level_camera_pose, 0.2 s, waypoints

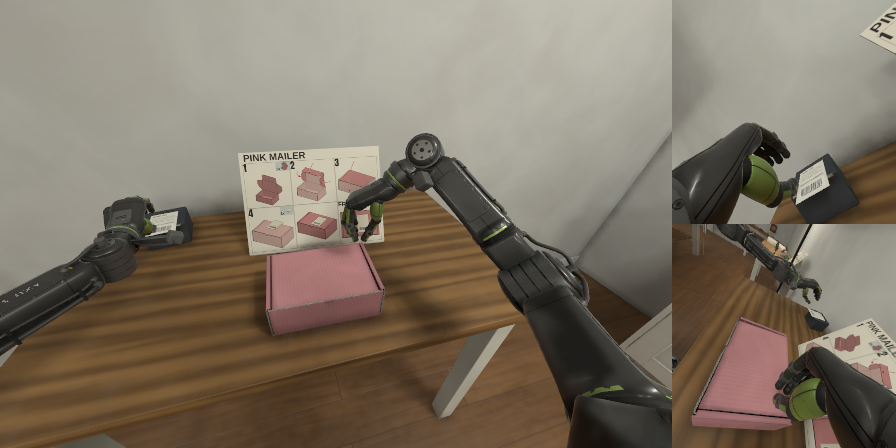R 55 354 453, -8 99 -12, -99 -7 10, 4, tips 15 37 124, 21 56 125, 4 57 125, -12 57 122, -27 59 109. L -480 361 533, -30 65 70, 27 76 -59, 30, tips 15 -25 124, 21 -70 126, 4 -69 126, -12 -70 121, -28 -72 109. Base. Camera 1334, 0 58 82, 100 0 0
R514588363492599488401493510004t500500500i500500500m500500500r500500500l500500500 L380590383470565570527576441030t500500500i500500500m500500500r500500500l500500500 B500500500

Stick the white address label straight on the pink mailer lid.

Rt500499500l500501500 L379597385467554577522584451030
